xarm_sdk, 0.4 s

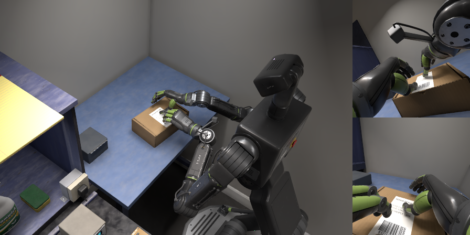R 553 4 107, 42 54 -73, 89 -7 45, 47, tips 19 19 124, 21 81 126, 4 81 125, -13 82 121, -27 84 109. L 451 35 124, 75 -8 -65, -66 -13 -74, 20, tips 15 -29 124, 21 -64 125, 5 -64 125, -12 -64 122, -27 -67 110. Base. Camera -202 971 1294, 39 -58 -71, -78 -62 9
right.set_servo_cartesian([553.0, 4.0, 107.2, 148.4, -30.5, 102.5])
right.set_gripper_position(419)
right.move_thumb(18.5, 18.8, 124.1)
right.move_index(20.7, 81.0, 125.6)
right.move_middle(4.1, 81.3, 125.1)
right.move_ring(-12.6, 81.8, 121.5)
right.move_little(-27.1, 83.8, 109.1)
left.set_servo_cartesian([451.2, 34.9, 123.7, -131.3, -8.6, -88.7])
left.set_gripper_position(181)
left.move_thumb(15.3, -28.9, 124.0)
left.move_index(21.1, -64.2, 125.3)
left.move_middle(4.5, -64.3, 124.9)
left.move_ring(-12.1, -64.5, 121.6)
left.move_little(-27.4, -66.5, 109.5)
base.move(0.0, 0.0, 0.0)

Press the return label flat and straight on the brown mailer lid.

right.set_servo_cartesian([553.5, 4.7, 95.5, 149.0, -29.7, 102.2])
right.set_gripper_position(630)
right.move_thumb(5.7, -5.2, 122.6)
right.move_index(20.7, 81.2, 125.6)
right.move_middle(4.1, 81.4, 125.1)
right.move_ring(-12.6, 81.6, 121.4)
right.move_little(-27.2, 83.8, 109.0)
left.set_servo_cartesian([452.9, 41.2, 126.9, -130.3, -9.5, -88.9])
left.set_gripper_position(180)
left.move_thumb(15.3, -29.1, 124.0)
left.move_index(21.1, -64.3, 125.3)
left.move_middle(4.5, -64.4, 124.8)
left.move_little(-27.3, -66.6, 109.5)
base.move(0.1, 0.0, 0.0)
